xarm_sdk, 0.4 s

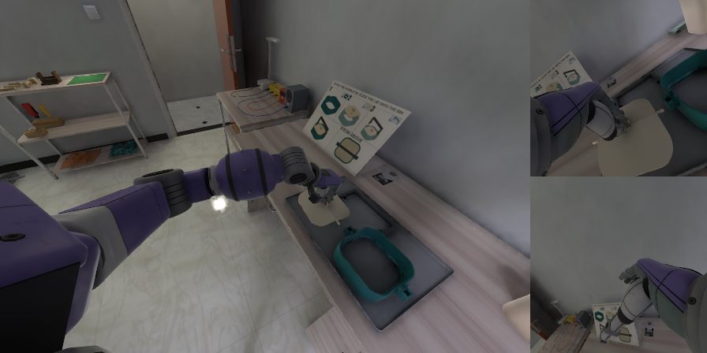R 555 -122 614, 61 67 -42, 78 -60 16, 96, tips 15 -12 123, 21 106 124, 4 106 125, -13 107 122. L 579 38 96, 13 -9 -99, -80 58 -16, 1, tips 15 -35 124, 24 -50 126, 6 -53 125, -10 -42 56. Base. Head 28 44. Camera 166 39 546, 64 34 -69, 47 -88 0
right.set_servo_cartesian([554.6, -122.2, 613.8, 159.6, -63.1, 70.6])
right.set_gripper_position(850)
right.move_thumb(15.0, -12.0, 123.1)
right.move_index(21.1, 105.6, 124.2)
right.move_middle(4.0, 106.3, 125.3)
right.move_ring(-12.5, 106.7, 121.6)
left.set_servo_cartesian([579.1, 38.5, 96.3, -170.9, -0.1, -126.1])
left.set_gripper_position(11)
left.move_thumb(14.7, -35.3, 124.0)
left.move_index(24.3, -50.4, 125.8)
left.move_middle(6.2, -52.6, 124.9)
left.move_ring(-9.9, -42.2, 56.3)
base.move(0.0, 0.0, 0.0)
head.move(28.1, 43.9)

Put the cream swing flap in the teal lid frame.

right.set_servo_cartesian([554.6, -122.4, 613.9, 159.6, -63.1, 70.6])
left.set_servo_cartesian([533.4, -33.6, 120.7, -171.3, 0.2, -124.3])
left.set_gripper_position(0)
left.move_thumb(16.8, -49.2, 119.1)
left.move_index(21.8, -42.5, 122.8)
left.move_middle(5.2, -46.4, 122.0)
left.move_ring(-9.9, -42.3, 56.0)
